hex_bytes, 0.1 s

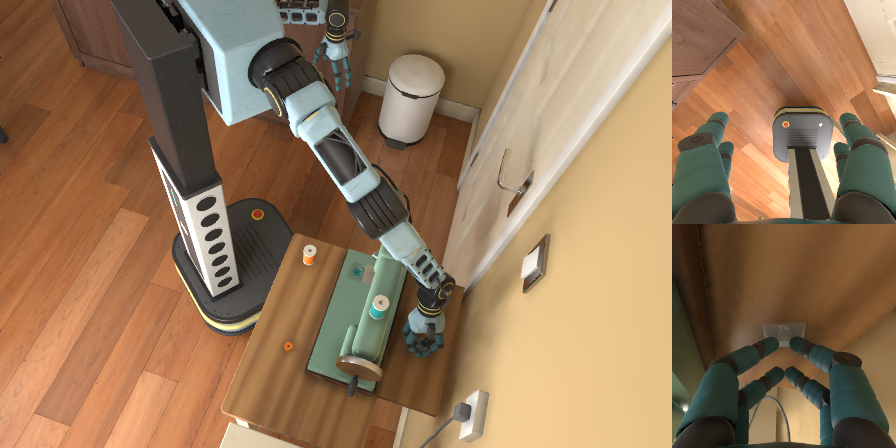R 319 1282 399, 2 91 -41, 100 -1 3, 10, tips 18 -13 131, 19 14 131, -19 9 130, -19 -8 130. L 86 1189 1240, 0 100 0, 55 0 -84, 112, tips 19 66 131, 19 -66 131, -19 -66 131, -19 66 131. Base. Camera 1308, 7 86 50, 100 -8 0

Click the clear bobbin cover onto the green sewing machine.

7DA8007A6800800800FFF800800800800800800800800800800800800800800800800800800000800800800800800800800800800800800800800800800
